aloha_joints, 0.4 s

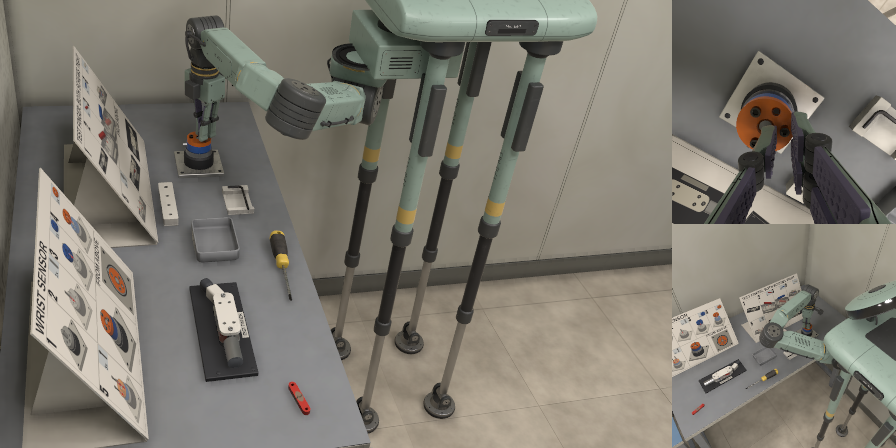R joints -56 108 76 129 67 89 71, 565 -75 109, 0 1 -100, -55 83 0, 13. Torso joints 588. Base. Camera 815 1570 1075, -28 -76 -59, -96 27 11
[-0.984, 1.889, 1.319, 2.259, 1.169, 1.560, 1.244, 0.11, 0.588, 0.000, 0.000, 0.000]

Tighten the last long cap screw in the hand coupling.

[-0.992, 1.902, 1.320, 2.262, 1.163, 1.547, 0.279, 0.11, 0.588, 0.000, 0.000, 0.000]
